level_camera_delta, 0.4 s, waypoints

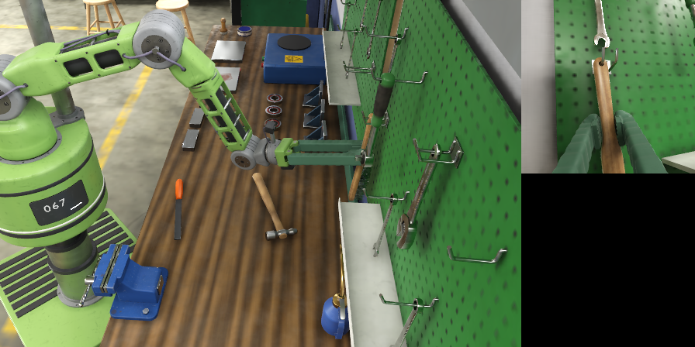R 247 690 874, 88 -29 -37, -40 -4 -92, 19. Camera 1093, 0 66 76, 100 0 0

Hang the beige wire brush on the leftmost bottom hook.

R500500500500500500516
